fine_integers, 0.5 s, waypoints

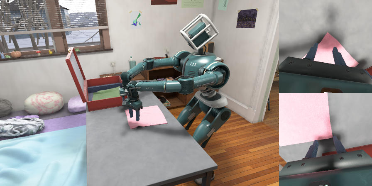R 588 -24 69, 0 -1 -100, 100 -2 0, 50. L 595 188 72, 0 0 -100, 46 -89 0, 50. Base. Camera 807 1139 666, -24 -88 -40, -96 28 -5
58756,-2397,6911,22419,21920,-90,4955,59494,18824,7241,30533,7378,-12,4951,0,0,0

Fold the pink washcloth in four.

55639,-2353,8206,22679,21719,-69,5255,56846,19325,8650,28295,13634,38,5251,20,3,-1
